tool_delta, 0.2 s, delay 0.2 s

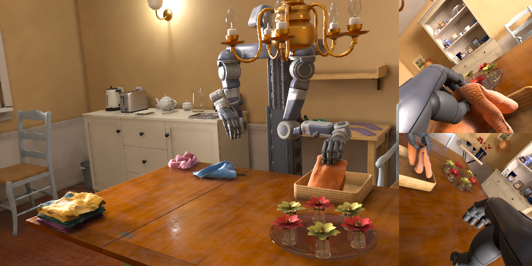R 136 389 1821, 7 96 -27, 26 -28 -92, 60, tips 15 9 124, 21 84 125, 4 85 126, -13 85 122, -28 87 109. L 474 464 1545, -32 76 -56, 38 64 66, 3, tips 12 -45 121, 26 -60 125, 4 -65 127, -13 -59 123, -28 -57 109. Base. Camera 1362, -1 19 98, 100 7 0

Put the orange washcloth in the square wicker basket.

R500500500500500500501t500499501i500500500m500500500r500500500l500500500 L500521517499500500497t509466478i494523489m500517493r501503499l500500500 B500500500
